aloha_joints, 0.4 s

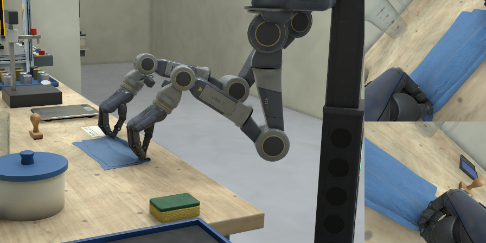R joints -38 47 6 57 3 -68 -12, 554 162 920, -1 -1 -100, 71 70 -1, 0, tips 16 48 120, 22 55 124, 4 54 123, -12 53 121, -28 55 109. L joints 13 -1 7 122 -6 -86 9, 393 325 923, -2 -1 -100, -87 -49 2, 0, tips 14 -43 125, 17 -52 126, 4 -46 125, -13 -47 121, -28 -49 109. Torso joints 638. Camera -216 1766 1401, 31 -92 -24, -94 -33 1
[0.219, -0.012, 0.115, 2.138, -0.105, -1.506, 0.154, 0.00, 0.014, -0.043, 0.125, 0.017, -0.052, 0.126, 0.004, -0.046, 0.125, -0.013, -0.047, 0.121, -0.028, -0.049, 0.109, -0.661, 0.824, 0.106, 0.990, 0.055, -1.191, -0.215, 0.00, 0.016, 0.048, 0.120, 0.022, 0.055, 0.124, 0.004, 0.054, 0.123, -0.012, 0.053, 0.121, -0.028, 0.055, 0.109, 0.638]

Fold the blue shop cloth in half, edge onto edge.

[0.220, 0.003, 0.116, 2.147, -0.104, -1.529, 0.149, 0.00, 0.018, -0.068, 0.115, 0.020, -0.035, 0.119, 0.005, -0.041, 0.122, -0.013, -0.047, 0.121, -0.028, -0.049, 0.109, -0.661, 0.836, 0.104, 0.994, 0.053, -1.207, -0.212, 0.00, 0.017, 0.056, 0.116, 0.021, 0.046, 0.121, 0.004, 0.052, 0.123, -0.012, 0.052, 0.121, -0.027, 0.054, 0.109, 0.638]
